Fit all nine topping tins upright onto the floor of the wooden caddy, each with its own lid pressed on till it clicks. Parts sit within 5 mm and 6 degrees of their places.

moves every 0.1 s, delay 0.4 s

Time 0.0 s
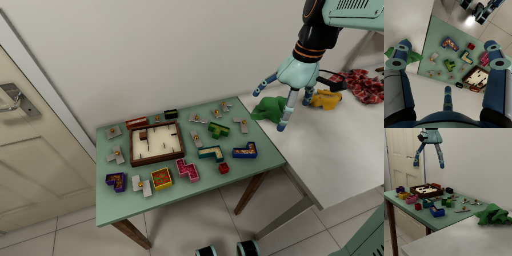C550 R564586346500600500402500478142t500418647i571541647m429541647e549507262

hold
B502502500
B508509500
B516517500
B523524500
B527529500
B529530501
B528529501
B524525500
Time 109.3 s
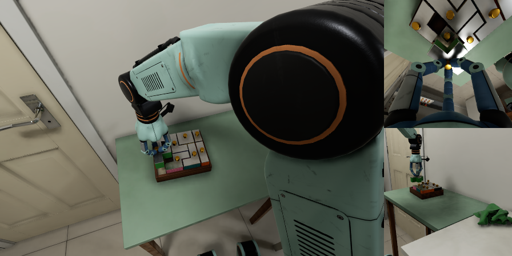C550 R471623335499600499543499410008t500488646i511507646m490507646e524519281

R500516500
R500516500
R500515500
R500513500
R500510500
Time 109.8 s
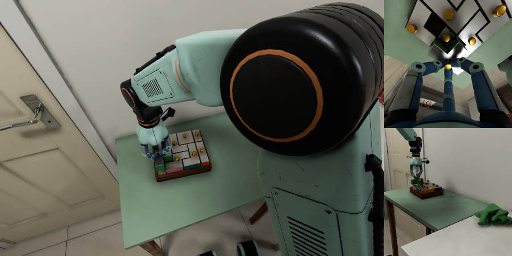C550 R471629335500600499540499408008t500488646i511507646m490507646e522521283

R500508500
R500506500
R500503500
hold
R500502500
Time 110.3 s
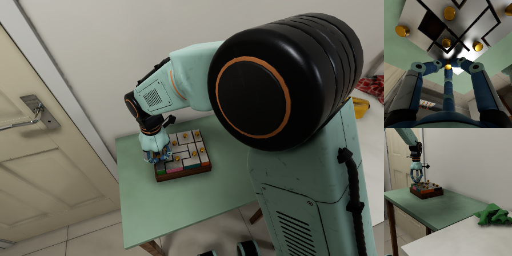C550 R470637335500600498540499408008t500488646i511507646m490507646e520524285

hold
Rt500522487i472485479m527482478
Rt500508496i489494494m510493494
R500501500t500499500i501500500m499500500
Rt500497500i503501500m498501500
R500501500t500495500i504502500m496502500
Rt500483500i514508500m484509500
Rt500484500i515509500m483509499
Rt500489501i511506501m488506500
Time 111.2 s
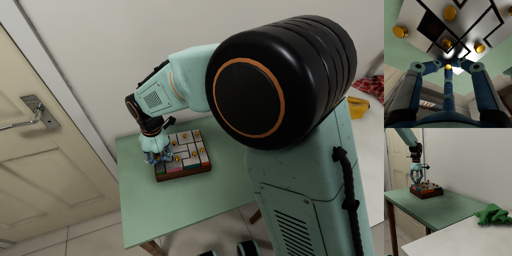C550 R470638336500600499540499408012t500486646i512508646m489508647e519524286

Ri504502500m496502500
hold
hold
R500493500
R501486500
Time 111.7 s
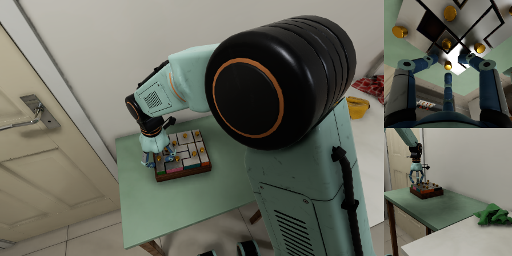C550 R470638336500600499540499408046t500470647i527516646m473516646e519524286

R505485499500501500500
R511487499500503500500
R528480499500508500500
R545469500501512500500
R558463498501515499500
R564462498500516499500
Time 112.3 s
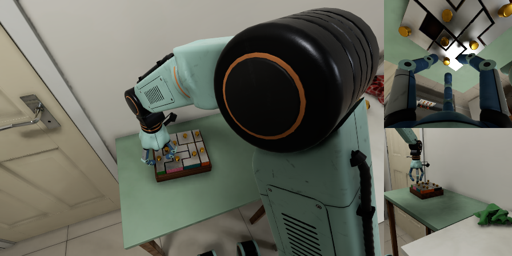C550 R472633335500600499539499408045t500469647i526515646m474516646e521522284

R565465498500517499500
R561471498500516499500
R548482499500513499500
R534494499500509499500
R517502500
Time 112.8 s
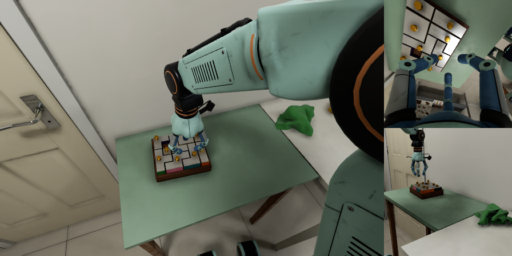C550 R500615334499600500515500401045t500469647i526515646m474516646e538511271

R506503501500501499500
hold
hold
hold
hold
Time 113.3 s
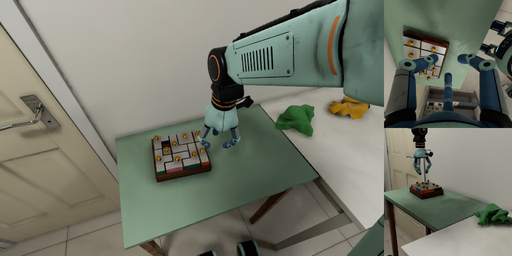C550 R519610334499600501498501400045t500469647i526515646m474516646e546507260

hold
hold
hold
hold
hold
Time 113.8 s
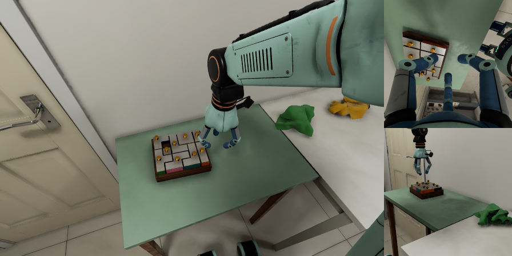C550 R519610334500600501497501400045t500469647i526515646m474516646e546507261

hold
hold
hold
